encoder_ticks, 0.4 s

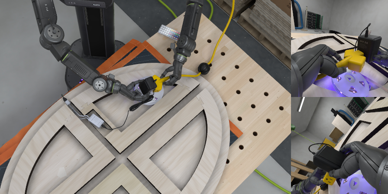R joints 84 -13 -114 48 -134 -25 -31, 528 315 160, -46 89 2, 87 45 -18, 50, tips 15 7 105, 20 70 105, 6 69 105, -9 36 47, -18 35 43. L joints 112 106 -126 112 120 -16 22, 468 399 126, 39 -75 -53, -90 -44 -5, 12, tips 14 -26 104, 17 -53 105, 1 -47 103, -9 -36 47, -18 -35 42. Torso joints 766. Camera 1195 257 1643, -39 4 -92, -5 100 6
2999,1896,756,2593,518,1766,1698,50,15,7,105,20,70,105,6,69,105,-9,36,47,-18,35,43,3324,3249,615,3328,3416,1862,2300,12,14,-26,104,17,-53,105,1,-47,103,-9,-36,47,-18,-35,42,766

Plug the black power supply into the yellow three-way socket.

2996,1893,763,2590,501,1768,1709,35,16,46,94,18,50,102,5,50,99,-9,35,47,-18,35,43,3335,3249,606,3327,3429,1862,2285,0,17,-60,86,17,-36,98,4,-34,97,-9,-36,47,-18,-35,42,766
